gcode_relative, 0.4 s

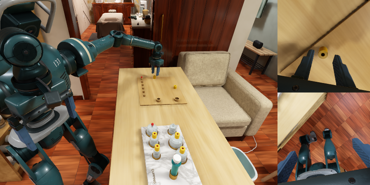R 341 -142 331, 0 0 -100, 0 -100 0, 110. L 250 750 56, -1 0 -100, 94 -35 -1, 38. Base. Camera 667 -290 637, -39 72 -57, 88 48 0

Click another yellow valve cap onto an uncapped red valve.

T2 G91 G1 X-1.6 Y-1.8 Z-6.8
